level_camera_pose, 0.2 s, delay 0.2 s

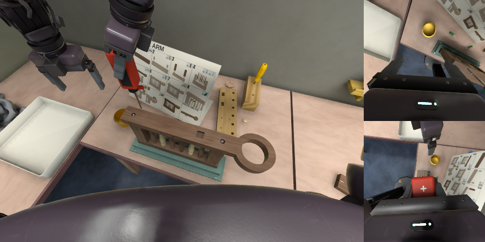R -139 244 297, -41 91 5, 11 0 99, 42. L -310 350 338, 0 100 0, 100 0 4, 110. Base. Camera 685, 0 86 51, 100 0 0
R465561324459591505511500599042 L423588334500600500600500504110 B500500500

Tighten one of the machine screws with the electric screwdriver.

R462560323458591505511500599032 L423588335500600500600500504110
